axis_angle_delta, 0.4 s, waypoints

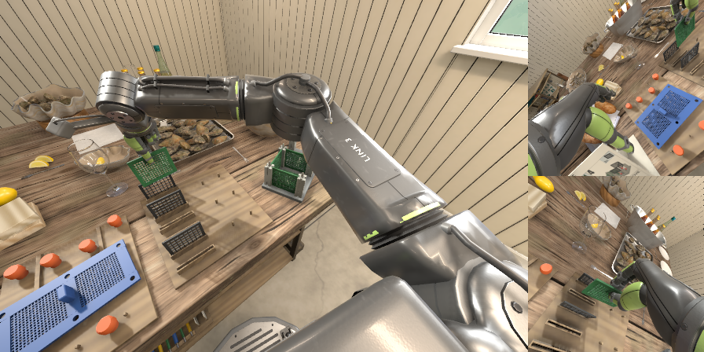R 583 85 218, 2 -2 -100, 97 23 2, 0, tips 15 39 124, 25 52 126, 6 53 125, -10 41 57, -21 40 52. L 354 414 323, 1 -1 -100, -100 0 -1, 96, tips 15 12 123, 21 -106 124, 4 -106 125, -13 -107 122, -28 -104 102. Base. Camera 95 -30 546, 64 -30 -71, -42 -91 0

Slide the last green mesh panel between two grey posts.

right position: -2.0 -8.6 0.6; rotation: 0.00 -0.01 1.00 4.6; thumb: 0.2 1.8 -0.7; index: -0.3 -1.0 -0.5; middle: -0.1 -0.8 -0.4; ring: -0.1 0.1 -0.1; little: 0.0 0.1 -0.1
left position: 0.0 -0.1 0.0; rotation: 0.96 -0.29 0.00 0.1
base: 0.0 0.0 0.0
